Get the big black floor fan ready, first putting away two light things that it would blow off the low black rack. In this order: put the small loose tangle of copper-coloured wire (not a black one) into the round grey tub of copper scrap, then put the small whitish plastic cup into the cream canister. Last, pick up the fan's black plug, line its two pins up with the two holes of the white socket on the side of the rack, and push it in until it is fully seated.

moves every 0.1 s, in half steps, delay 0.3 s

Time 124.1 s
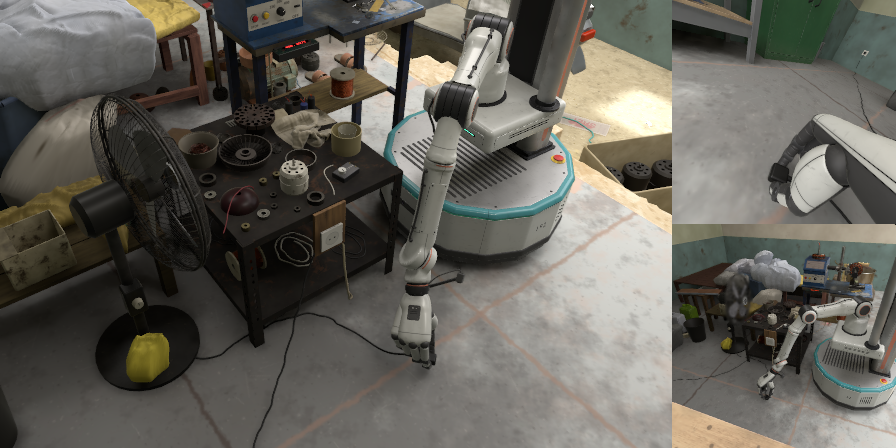C543 R566851492525596491466500406012t521541676i524587678m509562594r486558583l470558575e574696571

R461460521505508528500
R461470521507510530500r499502498
R460472519509510530500
R460472519512510531500
R458470518513510532500
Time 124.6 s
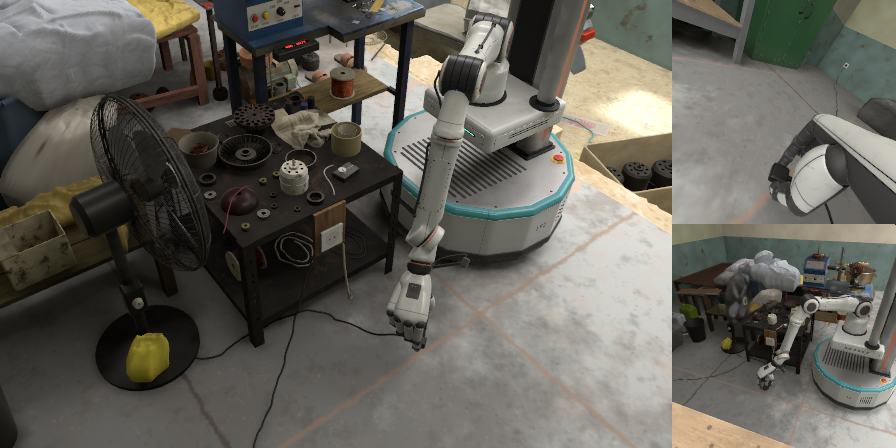C543 R557835495507599491461494408012t521542676i523587678m509564589r486560581l469559573e576678571

R458470518513512532500
R456468514515512534500
R458468513517512534500
R459466512519514533500
R461466511521514532500
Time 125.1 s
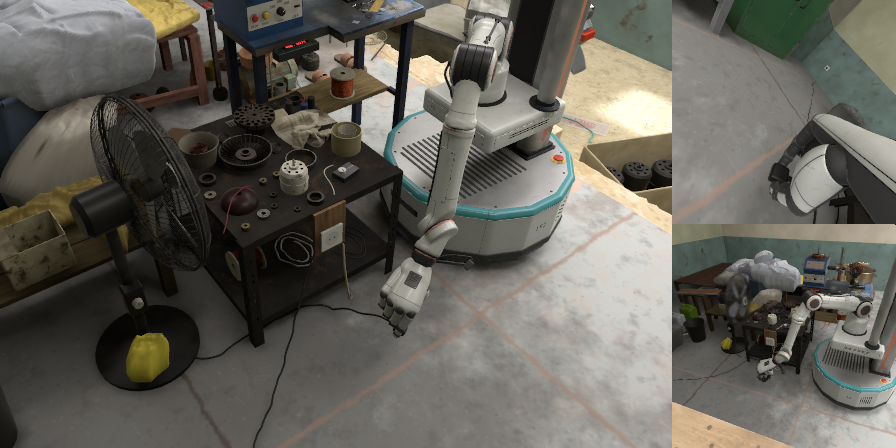C543 R544828500480598500454491412012t521542676i523587678m509564589r485561579l469559573e581671571

R461466511522514531500
R461466508521514529500t506539485
R463466507523516528500
R463466507524516527500
R466466507524516527500
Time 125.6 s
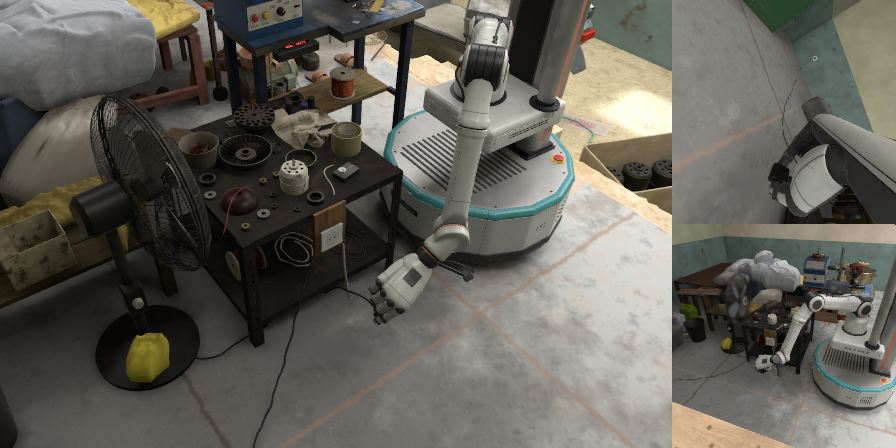C543 R530818505453585522446491416012t521542676i523587678m509564589r485561579l469559573e588672569

R466464505526514526500
R466464505526516526500
R465464506526516526500
R466464507526516523500
R466460507526516523500
